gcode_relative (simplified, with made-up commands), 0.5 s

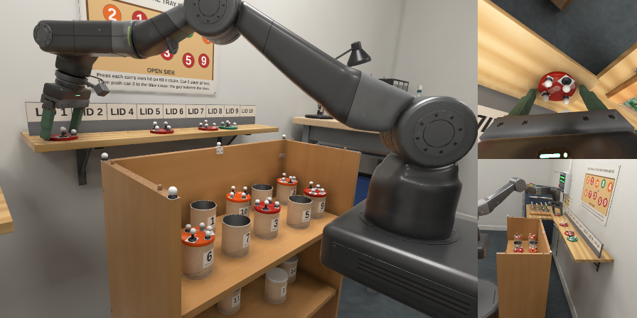R 786 380 279, 25 18 -95, -60 80 0, 88. Base. Camera -37 589 390, 66 -72 -22, -73 -68 4

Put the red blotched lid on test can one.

G91 G1 X-0.5 Y0.5 Z-3.3 A0.0 B0.0 C0.2 S67.8
